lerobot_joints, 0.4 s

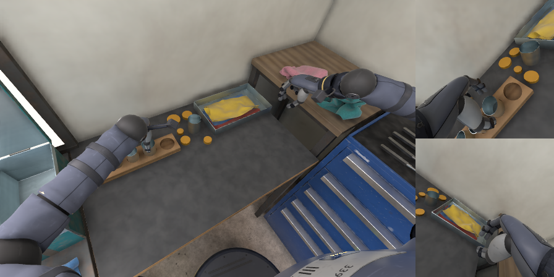R joints 75 67 -73 119 52 -59 48, 559 -252 214, 21 4 -98, 96 19 21, 23, tips 15 28 125, 24 66 126, 6 65 125, -10 40 66, -21 39 60. L joints 66 50 -76 97 47 -60 50, 616 237 88, 1 0 -100, -100 7 -2, 60, tips 15 -9 124, 24 -85 126, 7 -84 126, -10 -40 66, -21 -39 60. Torso joints 686. Base. Camera 170 213 665, 55 -26 -80, -33 -94 8
{"right_j1.pos": 74.6, "right_j2.pos": 67.2, "right_j3.pos": -72.6, "right_j4.pos": 119.2, "right_j5.pos": 52.1, "right_j6.pos": -58.9, "right_j7.pos": 47.9, "right_grip.pos": 23, "right_thumb_x.pos": 15.0, "right_thumb_y.pos": 27.9, "right_thumb_z.pos": 124.5, "right_index_x.pos": 24.0, "right_index_y.pos": 65.8, "right_index_z.pos": 125.8, "right_middle_x.pos": 6.2, "right_middle_y.pos": 65.0, "right_middle_z.pos": 125.1, "right_ring_x.pos": -10.2, "right_ring_y.pos": 40.3, "right_ring_z.pos": 66.0, "right_little_x.pos": -21.1, "right_little_y.pos": 38.6, "right_little_z.pos": 59.8, "left_j1.pos": 66.3, "left_j2.pos": 50.3, "left_j3.pos": -75.8, "left_j4.pos": 97.2, "left_j5.pos": 46.8, "left_j6.pos": -60.5, "left_j7.pos": 49.7, "left_grip.pos": 63, "left_thumb_x.pos": 14.8, "left_thumb_y.pos": -9.0, "left_thumb_z.pos": 124.1, "left_index_x.pos": 23.8, "left_index_y.pos": -84.6, "left_index_z.pos": 125.8, "left_middle_x.pos": 6.7, "left_middle_y.pos": -84.1, "left_middle_z.pos": 125.6, "left_ring_x.pos": -9.8, "left_ring_y.pos": -40.3, "left_ring_z.pos": 65.8, "left_little_x.pos": -21.1, "left_little_y.pos": -39.0, "left_little_z.pos": 59.8, "t1.pos": 685.9, "forward.pos": 0.0, "left.pos": 0.0, "turn_left.pos": 0.0}

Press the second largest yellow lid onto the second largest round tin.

{"right_j1.pos": 74.6, "right_j2.pos": 67.2, "right_j3.pos": -72.7, "right_j4.pos": 119.2, "right_j5.pos": 52.1, "right_j6.pos": -59.0, "right_j7.pos": 47.9, "right_grip.pos": 24, "right_thumb_x.pos": 14.6, "right_thumb_y.pos": 27.4, "right_thumb_z.pos": 124.2, "right_index_x.pos": 24.0, "right_index_y.pos": 65.8, "right_index_z.pos": 125.8, "right_middle_x.pos": 6.3, "right_middle_y.pos": 64.9, "right_middle_z.pos": 125.1, "right_ring_x.pos": -10.3, "right_ring_y.pos": 40.4, "right_ring_z.pos": 65.9, "right_little_x.pos": -20.8, "right_little_y.pos": 38.6, "right_little_z.pos": 59.8, "left_j1.pos": 67.3, "left_j2.pos": 50.5, "left_j3.pos": -75.3, "left_j4.pos": 94.8, "left_j5.pos": 49.7, "left_j6.pos": -59.3, "left_j7.pos": 45.6, "left_grip.pos": 67, "left_thumb_x.pos": 14.8, "left_thumb_y.pos": -7.0, "left_thumb_z.pos": 125.1, "left_index_x.pos": 23.8, "left_index_y.pos": -86.6, "left_index_z.pos": 125.8, "left_middle_x.pos": 6.7, "left_middle_y.pos": -87.0, "left_middle_z.pos": 125.6, "left_ring_x.pos": -9.9, "left_ring_y.pos": -40.2, "left_ring_z.pos": 65.8, "left_little_x.pos": -21.8, "left_little_y.pos": -39.8, "left_little_z.pos": 59.2, "t1.pos": 685.9, "forward.pos": 0.0, "left.pos": 0.0, "turn_left.pos": 0.0}
